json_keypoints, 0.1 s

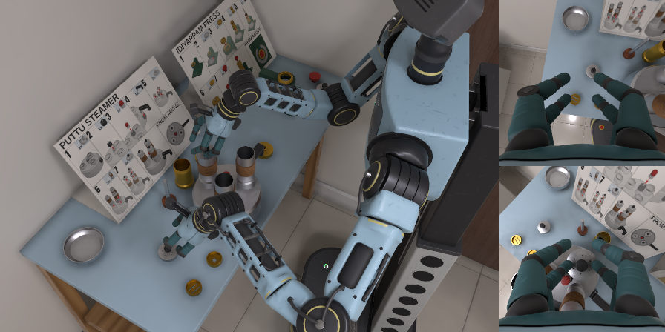R 541 20 1005, 49 24 -84, 43 -90 0, 27, tips 19 -22 131, 19 22 131, -19 23 131, -19 -23 131. L 509 280 980, 56 -7 -83, -12 -99 0, 32, tips 19 24 131, 19 -24 131, -19 -24 131, -19 24 131. Base. Camera 187 820 2022, 16 -59 -79, -96 -26 0
{"right": {"points": [481.7, -9.1, 1105.6, 530.4, 41.0, 1005.3, 550.9, -1.5, 1005.1], "thumb": [18.7, -21.8, 131.2], "index": [18.6, 21.6, 131.1], "middle": [-18.6, 22.6, 130.9], "ring": [-18.6, -22.6, 131.3]}, "left": {"points": [442.3, 287.9, 1079.5, 506.5, 254.4, 980.3, 512.4, 305.8, 980.3], "thumb": [18.9, 23.9, 131.3], "index": [18.6, -24.0, 130.9], "middle": [-18.6, -24.3, 131.1], "ring": [-18.6, 24.1, 130.8]}, "base": [0.0, 0.0, 0.000]}

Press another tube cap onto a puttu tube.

{"right": {"points": [481.4, -10.5, 1114.0, 530.0, 39.7, 1013.6, 550.6, -2.9, 1013.4], "index": [18.6, 21.5, 131.0], "middle": [-18.6, 22.1, 131.0], "ring": [-18.6, -22.5, 131.3]}, "left": {"points": [450.1, 283.4, 1074.6, 514.2, 249.9, 975.4, 520.2, 301.4, 975.4], "thumb": [18.9, 23.6, 131.0], "index": [18.6, -24.4, 131.0], "middle": [-18.6, -24.7, 131.2], "ring": [-18.6, 24.5, 130.9]}}
